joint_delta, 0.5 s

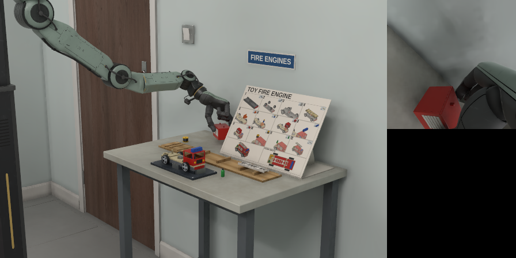R joints 6 46 42 -48 -66 20, 790 -233 73, -27 -55 -79, 89 -45 1, 31, tips 19 22 148, 19 91 150, 8 53 77, -13 50 69. Torso joints 653. Base. Camera -820 -1955 648, 63 74 -24, 76 -65 0

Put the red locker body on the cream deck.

R511445626529469424485t501521496i503479496m500500499r500502499
